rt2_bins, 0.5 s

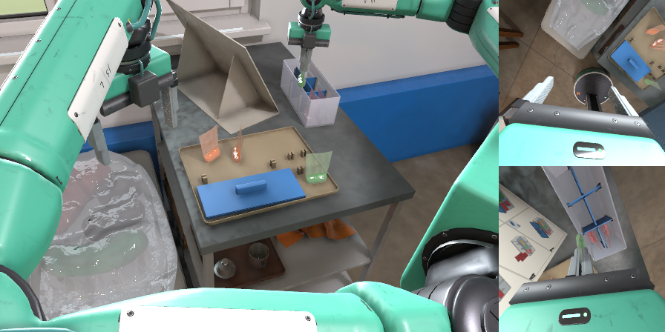R 678 -385 970, 0 0 -100, -77 -64 0, 2. L 539 267 1159, 0 0 -100, 0 -100 0, 110. Base. Camera 127 510 1530, 46 -57 -68, -75 -66 5

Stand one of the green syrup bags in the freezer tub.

0 148 91 127 127 127 185 242 128 128 128 128 128 128 0 128 128 128
